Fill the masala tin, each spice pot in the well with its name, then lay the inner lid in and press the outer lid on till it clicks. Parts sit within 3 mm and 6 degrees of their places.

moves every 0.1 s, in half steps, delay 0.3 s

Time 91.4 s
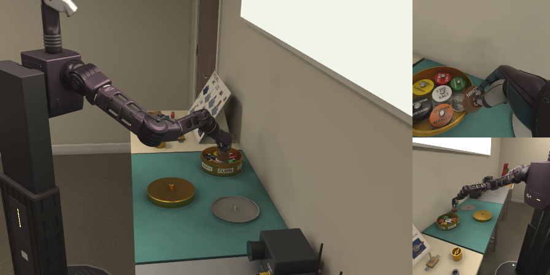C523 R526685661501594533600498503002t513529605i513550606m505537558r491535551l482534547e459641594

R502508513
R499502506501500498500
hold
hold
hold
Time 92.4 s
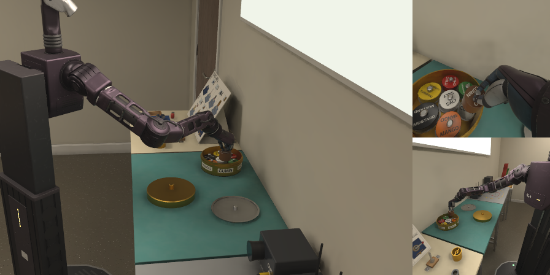C523 R527689667501594533600497507002t513529605i513550606m505537558r491535551l482534547e459644599

R496550500
R497542501
R497532501
R497522501
R497512501
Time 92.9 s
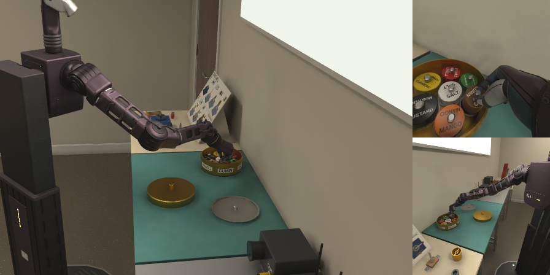C523 R527701667501594533600497507002t513529605i513550606m505537558r491535551l482534547e457649602

hold
hold
hold
hold
Rt501503499i500497499
Rt500501500i500500501
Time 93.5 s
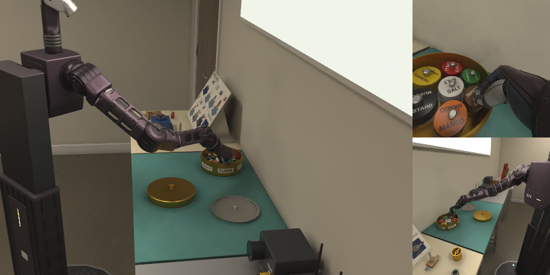C523 R527704667501594533600497507003t513528605i513552607m505537558r491535551l482534547e456651603

Rt500498500i500502500
Rt500496500i500504500
Rt500492500i500507499m500500501r500500501l500500501
Rt500492500i499506499m500500502r500500502
Ri500503499l500500501
Rt500495500m500500502r500500502l500500501
R497488501i500499500m500500502l500500501
R497466501t499498499r500500502
R499446486503506499500t499502500m500500502
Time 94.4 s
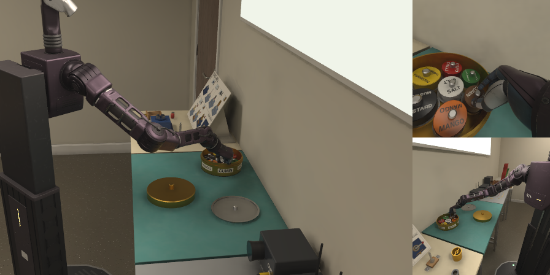C523 R527704667501595533600497507014t513520605i513557605m505537559r491534553l482534548e456650603

R499436462508514498500t500503500l501500501e505466449
R502448431511524497500t500503500r500499501
R504470404515530495500
R505490386516534496500l500499501
R504498381517536494500t500501500
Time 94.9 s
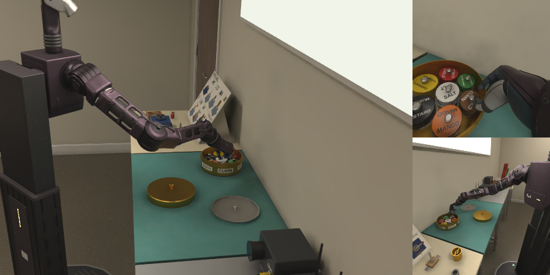C523 R528694662504593535600496501014t512520604i513557605m505537562r491534555l482534549e456645594

R504500381517536494500
R504502384517536494500
R505502382516536496500
R505502382516536496500
R505504382516536496500
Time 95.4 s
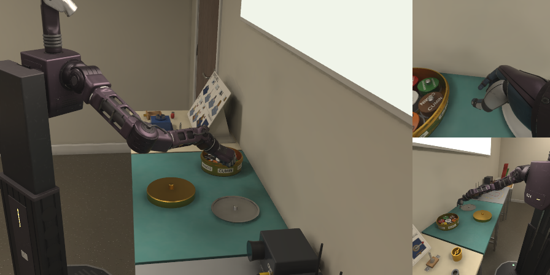C523 R529692635519587545596493472012t513522604i513557605m505537562r491533556l482533550e448640576

R504506388515536495500
R503514402515532495500e461522484
R502524415512528496500e469524493
R502536431511526497500e476530504
R503542448509522496500
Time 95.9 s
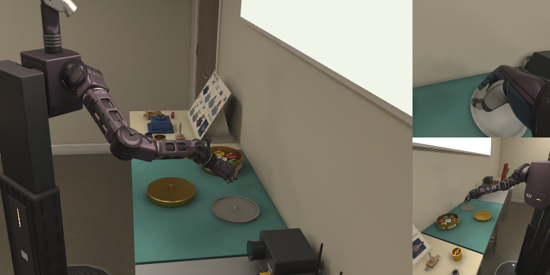C523 R531692607536579549583496445012t513522604i513557605m505537562r491533556l482533550e436644568

R502544466507518497500
R499540478505514499500
R497532489504510498500
R499522495
R498512499
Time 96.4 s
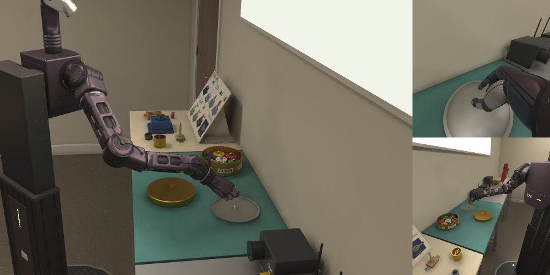C523 R532701593547574548572500430012t513522604i513557605m505537562r491533556l482533550e432652571

hold
R499502502
R499500502
hold
hold
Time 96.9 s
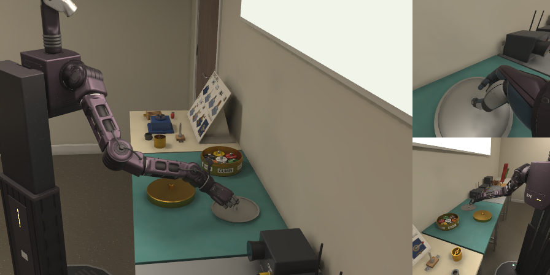C523 R532705591549573547569500428012t513522604i513557605m505537562r491533556l482533550e431654573

R501510505t500497500i499502500
R505522510
R507530511499500502500t500498500i500502500
R507530511i500501500
R507526509
R505520508
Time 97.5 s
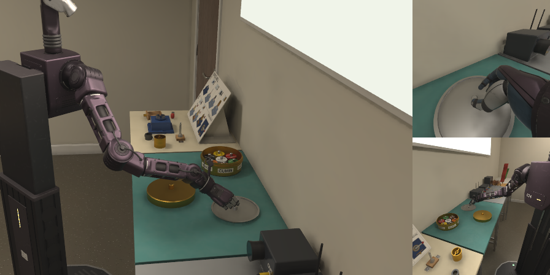C523 R533708592549573547569500428015t512520604i512558605m505537562r491533556l482533550e433656576

R501512505
hold
hold
hold
Rt500505500i500495500
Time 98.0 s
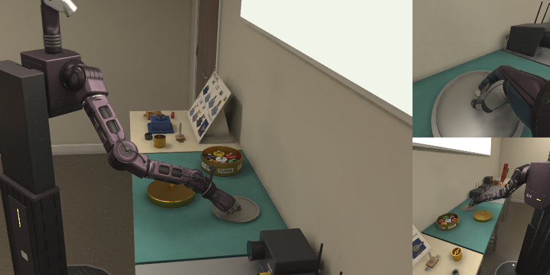C523 R535714594549574547569500428016t512520604i513559605m505537562r491533556l482533550e434658580

hold
Ri500494500
Rt500504500i500494500
Ri500494500
Rt500503500i500499499
Rt500501500i500496499
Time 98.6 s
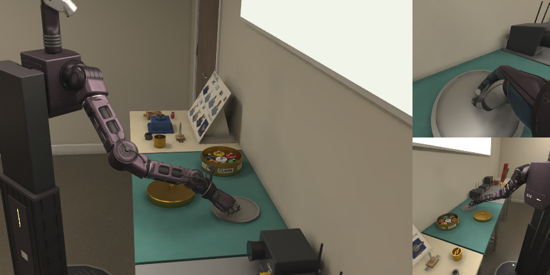C523 R535714594549574547569500428008t513524604i513554606m505537562r491533556l482533550e434658580

R499498502t500505499i501492498m500500499r500501499l501500499
Rt501509497i502488496m500500497r500500497l501500498
Rt501510497i502488496
Rt501511496m500500497l501500498
Rm500500497r500500498l501500498
R497494501r500500498
R497478501t502511497m500500497r500500498l500500498
R499454502
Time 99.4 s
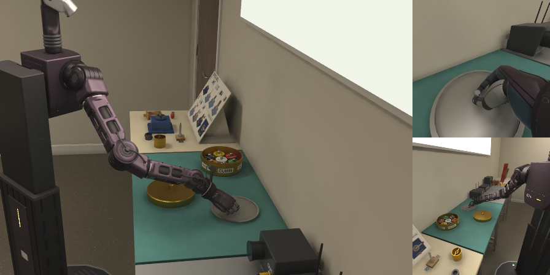C523 R535714594549574547569500428004t512526604i513549605m505537559r492533553l483533548e435658580

R498428508m500500498r500500498l500500498e499466462
R496412519m500500498r500500498e501460459
R493422535
R493442547
R496470537m500501498r500501499l500501499
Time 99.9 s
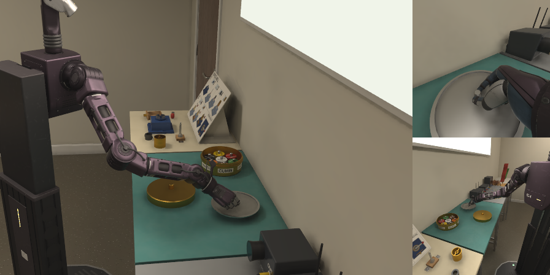C523 R535704594549574547569500428004t513526604i513549605m505537555r492533550l482533545e433653574

R499486518
hold
hold
Rr500501499l500501499
R496496514500496500500
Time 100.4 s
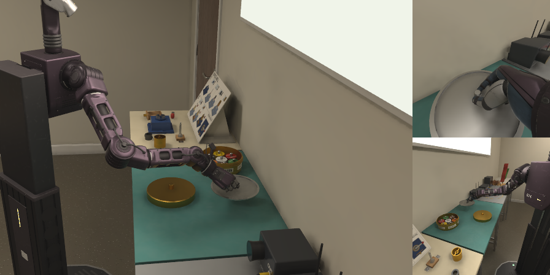C523 R534695601549574547569500428005t513526604i513549605m506538553r492534549l482534544e434652573

R495492536500492500500
R492488563499488497500
R490486587499484497500r499501499
R487488604498480499500e519506523
R485492615498476499500e525506529
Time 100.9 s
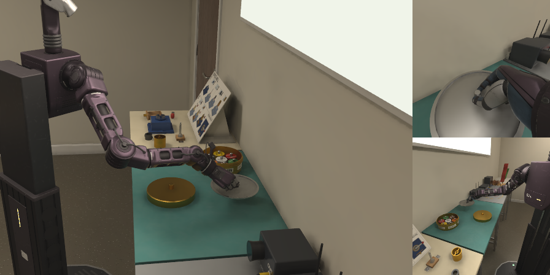C523 R533694605547574549572500430005t513526604i513549605m506538552r492535548l482535543e434652574

R485494619499476497500e526510534
R486498620499476497500
R485498619500476500500
R485498619500474500500
R484498616499476497500
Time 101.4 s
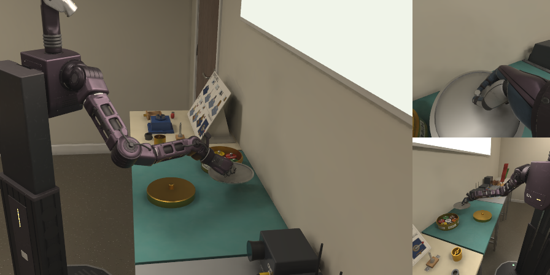C523 R531692631540573555582498443005t513526604i513549605m506538552r491535547l482535543e439656582

R487498611499476497500
R488498602499478497500
R488498593500480500500
R487502583500484500500
R490506571500486500500e514502543
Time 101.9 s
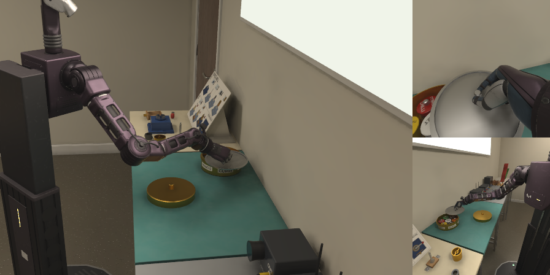C523 R528692659529573561592496461005t513526604i513549605m506538552r491535547l482535543e445659595

R491510558499488497500e511502537
R492510544501490498500
R492510533
R494510522
R497506512
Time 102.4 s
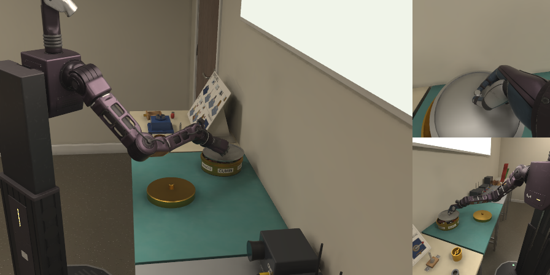C523 R526694677522574564596495472005t513526604i513549605m506538552r491535547l482535543e447661606

hold
R497498501
hold
hold
hold
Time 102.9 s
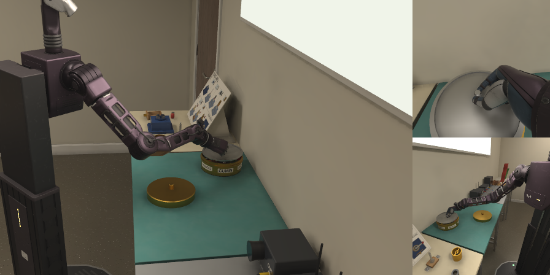C523 R525696681521573565596496474005t513526604i513549605m506538552r491535547l482535543e447662608

R496502500499500502500
R497508498500500504500
R497512498500500504500
R498512499500500504500
R497510501
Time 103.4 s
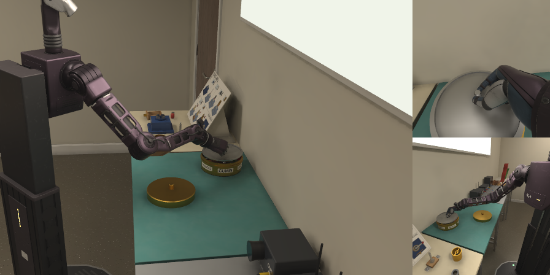C523 R525697681520574565596496474005t513526604i513549605m506538552r491535547l482535543e447662608

R497508501
hold
hold
hold
hold
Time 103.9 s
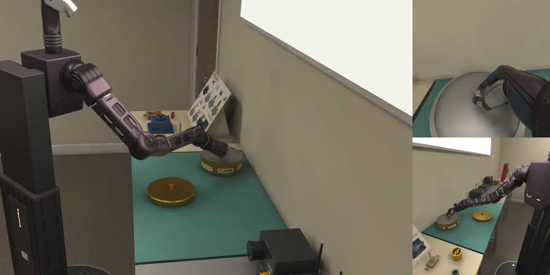C523 R525700681518574565597499474005t513526604i513549605m506538552r491535547l482535543e447662609

hold
Rt501506499i501495499
Rt499500500i500499500
Rt500498500i500502500
R497500501t500496500i499504500
Rt500493500i499509500m500500502r500500501l500500501
Rm500497504r500499505l501498503
Rt500498500m500499504r500499504l500498504
Ri500501499m500499506
Rm500500503r501498503l501499502
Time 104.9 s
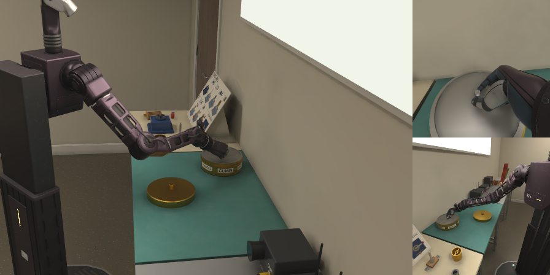C523 R525700681518574565597499474014t513521604i512557606m506538553r491535548l482535543e447662609

Rl501499502
R497488498m500500502l501499502
R492466493r500500501
R479456476l500500501
R458460449m500500502
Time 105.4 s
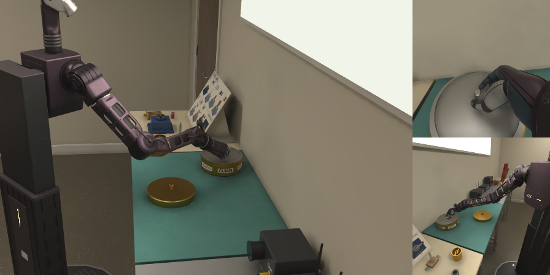C523 R525700680518574565597499474015t513520604i512559605m506536559r492533553l482532548e447662609

R439476426r500501501e474486403
R430488411500502500500m500501501l500501501e462482393
R426496406
R424498405499502502500r499501501
R426498406499502502500
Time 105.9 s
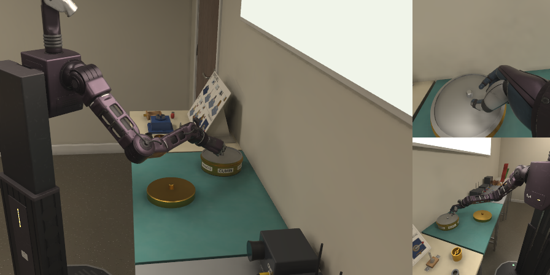C523 R516692670519574564596499474015t513520604i512559605m506536562r492533554l482532549e443659591

R425500404
R425500404500504500500e418468416
R425500404
R427500407
R430502411499502502500
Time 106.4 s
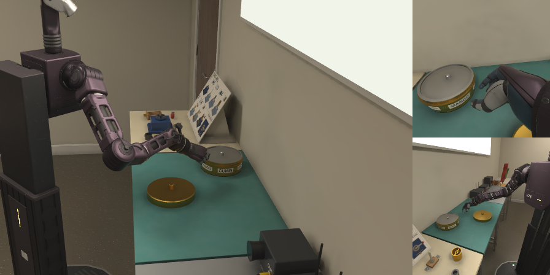C523 R499692647519575564596499472015t513520604i512559605m506537562r491534556l482533550e426653569

R434502416e410460451
R442504426498504499500e419462461
R451508438e430468472
R457514446500502500500e439474482
R466518459
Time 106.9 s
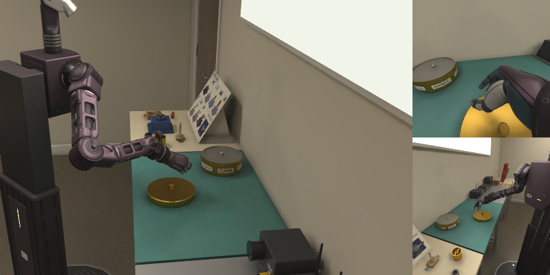C523 R482692625520575563595500470015t513520604i512559605m506537562r491534556l482533550e404644555

R474524470
R482522480
R488518488
R493510496
R497506501
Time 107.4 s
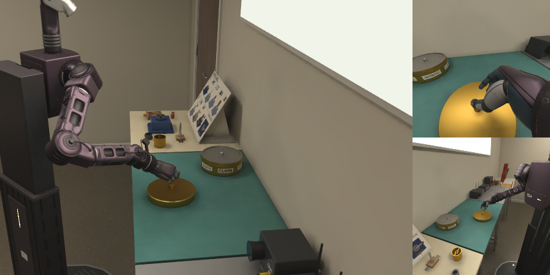C523 R473696614521575563595500468015t513520604i512559605m506537562r491534556l482533550e392641553

hold
hold
hold
hold
hold
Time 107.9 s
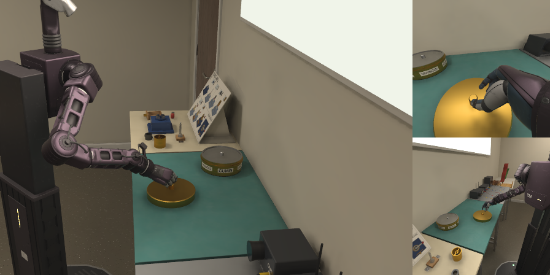C523 R472698612521575563595500468015t513520604i512559605m506537562r491534556l482533550e391641553

hold
R502500504
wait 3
R500512507t500496500i500503500
R502524513499502502500
R505534515
R505534515
R503530511
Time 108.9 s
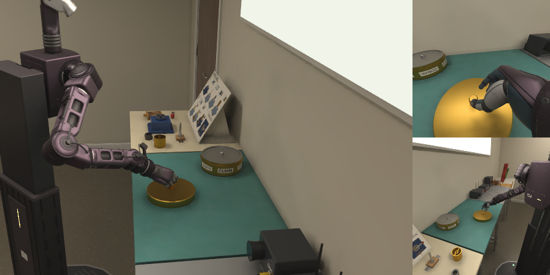C523 R472699613521575563595500468018t513518604i512561605m506537562r491534556l482533550e392644555

R501522510
R500514507
hold
hold
hold
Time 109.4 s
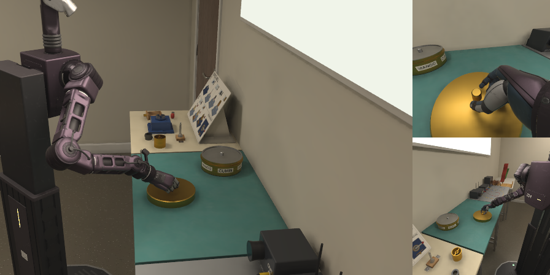C523 R473706615521575563595500468021t513516604i512562605m506537562r491534556l482533550e392649558

Rt500506500i500496500
hold
Ri500496500
Rt500504500i500496500
Rt500504500i500496500
Rt500504500i500496500
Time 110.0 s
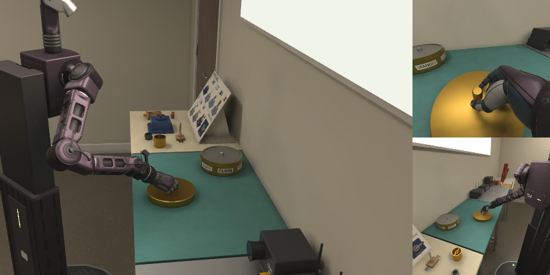C523 R473707615521575562595500468014t513521604i512559605m506537562r491534556l482533550e392649558

Rt500499500i500496500
Rt500501500i500499500
Rt500507498i501495498r500500499
Rt501513496i502490497m500500497r500500497l500500498
Rt501515496i502488497l501500498
Rt501513496
R501496503m500500497r500500498l501501498
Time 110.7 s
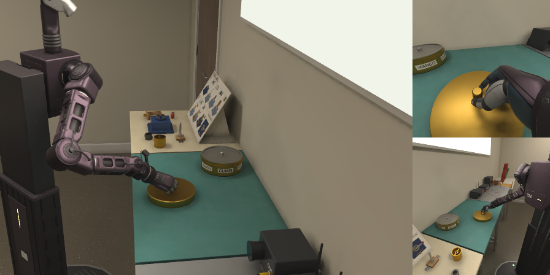C523 R473707615521575562595500468009t513524604i513554605m506537562r491534555l482533550e392649558

R501484503i502488496r500500498
R501466503m500500497r500500498l500500498
R499446502e509464477
R500428504t503512496m500500498r500500498l500500498e514454473
R506420513
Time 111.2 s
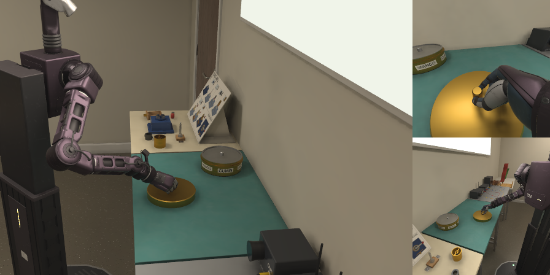C523 R473705615521575562595500467008t512525604i513554605m506537557r491534551l482534547e392648557

R514420523m500500498r500501498l500501498e522478487
R523438532e525504501
R525458536e525522513
R517478526m500501499r500501499l500501499e519518511
Re509508505
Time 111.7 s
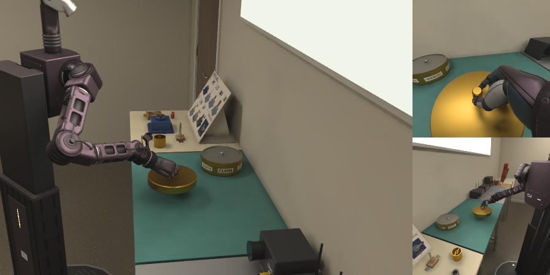C523 R475688617521575562595501467008t512525604i513554605m506537554r492534549l482534544e396641553

hold
hold
R499498502
R507496511
R519494527
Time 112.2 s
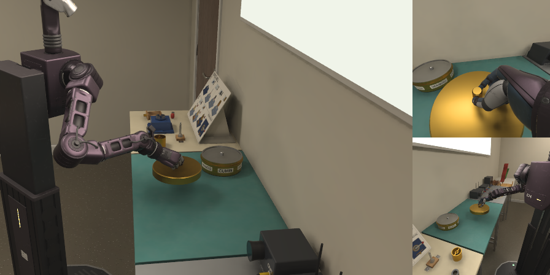C523 R478685621521575562595500468008t512525604i513554605m506538553r492535548l482535543e399644554

R536490549
R552490569498498499500t503512497r500501499e584526532
R563490582e603526543
R569492591498496499500e608524553
R571494592e605524563
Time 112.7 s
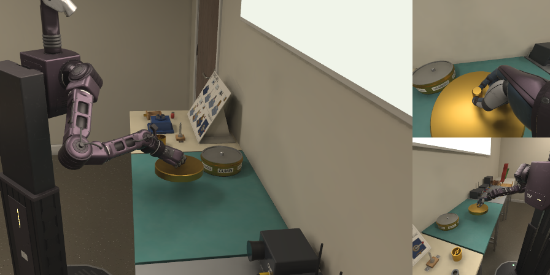C523 R483683627521575563595500468008t512525604i513554605m506538553r492535548l482535543e408648558

R570496593e601518570
R570496593500498500500
R570496593500496500500
R568498590
R565498586498496499500
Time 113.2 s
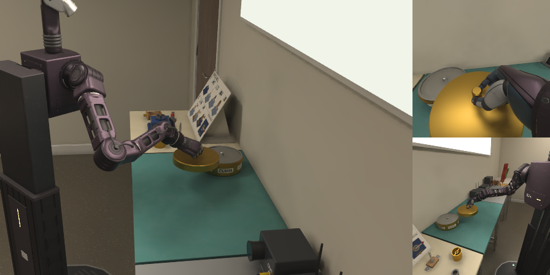C523 R500683648520576562595500470009t513525604i513554605m506538553r492536547l482535543e433653574

R558500579
R551502570
R543508561500498500500
R535514551
R526518541501498498500
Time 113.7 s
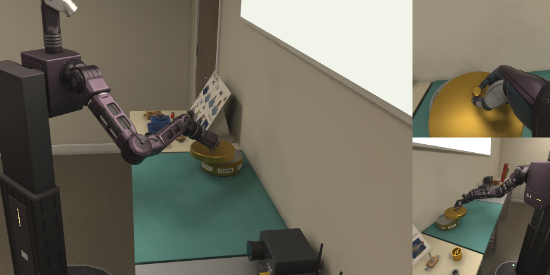C523 R516683669518576562596500472008t514525604i513554605m506538553r492536547l482535543e447657594

R519520530501498498500
R513518522
R506514513e507498516
R502508508
hold
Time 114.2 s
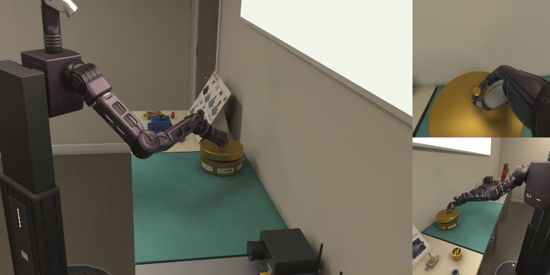C523 R524687679518576562596499474008t514525604i513554605m506538553r492536547l482535543e450658606

hold
hold
hold
hold
hold
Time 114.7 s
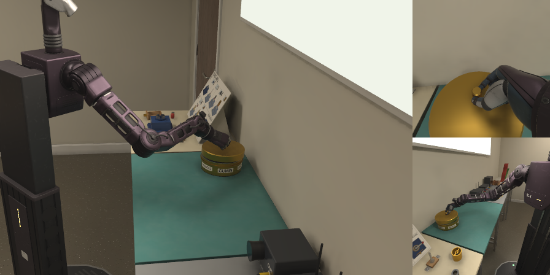C523 R525689681518576562596499474008t514525604i513554605m506538553r492536547l482535543e451658607

hold
R495496497
hold
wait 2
R494502499
R491508499501500498500
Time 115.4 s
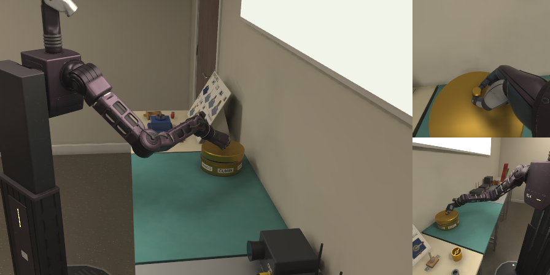C523 R525689680518576562596499474008t514525604i513554605m506538553r492536547l482535543e450658607

R491510499504500498500
R494510499
R496510500
R496510500
R497508501
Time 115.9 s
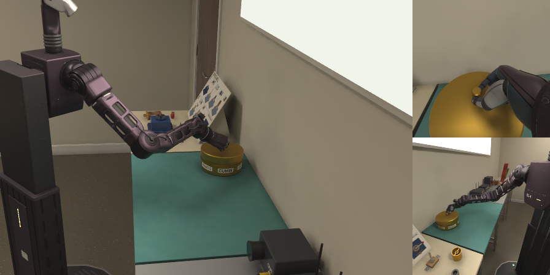C523 R524691680518575564596499474008t514525604i513554605m506538553r492536547l482535543e449660607

R497506501
hold
hold
hold
hold
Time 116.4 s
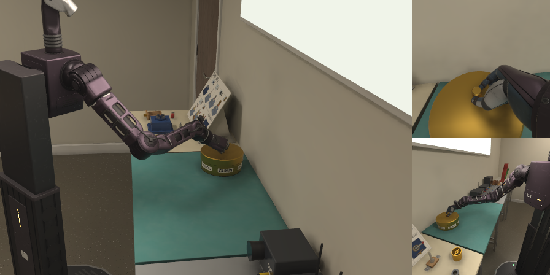C523 R524693680518575564596499474008t514525604i513554605m506538553r492536547l482535543e448660607

hold
R496506500
R496514500
R496520500
R497526501
R497530501
R497536501
R498538503t497512497
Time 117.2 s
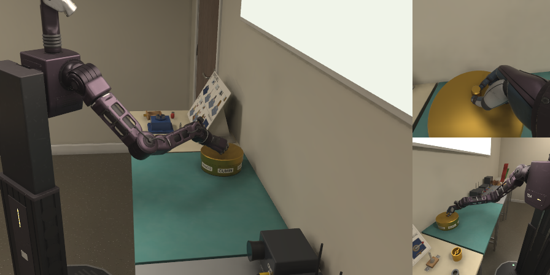C523 R524694680519574564596498474008t516525604i514554605m506538553r492536547l482535543e448661607

R498538503
R498540503
R498538503
R498528503
R498518503
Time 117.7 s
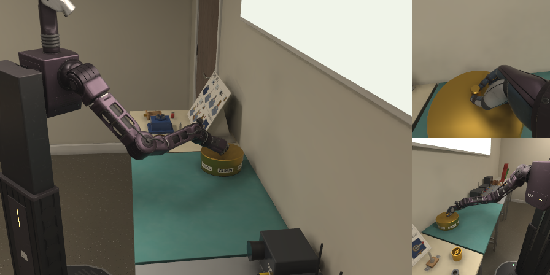C523 R524695679520573565596497474008t517526604i515554605m506538553r492536547l482535543e447661608

R498510503
R498500503
R496494502
R498490503
R497490501
